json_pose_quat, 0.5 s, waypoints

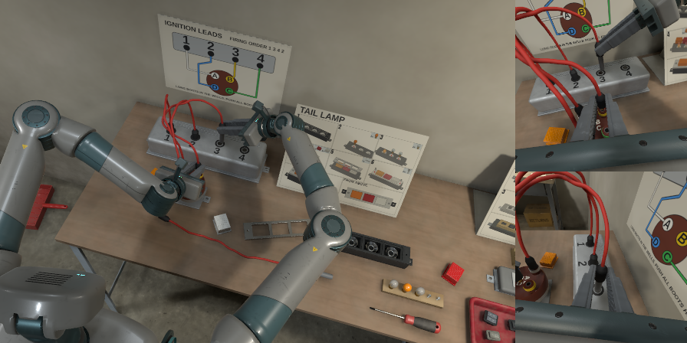R 815 -61 177, 22 80 -56, 97 -26 0, 21. L 648 -28 160, 82 -8 -56, -10 -100 -1, 17. Base. Camera -49 -296 1221, 57 7 -82, 25 -96 9
{"right": {"position": [0.815, -0.061, 0.177], "rotation": [0.285, -0.701, -0.537, -0.372], "gripper": 0.021}, "left": {"position": [0.648, -0.028, 0.160], "rotation": [0.021, 0.882, -0.045, 0.468], "gripper": 0.017}, "base": [0.000, 0.000, 0.000]}

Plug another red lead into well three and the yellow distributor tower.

{"right": {"position": [0.818, -0.056, 0.170], "rotation": [0.283, -0.701, -0.536, -0.375], "gripper": 0.001}, "left": {"position": [0.655, -0.028, 0.153], "rotation": [0.023, 0.880, -0.041, 0.472], "gripper": 0.000}}
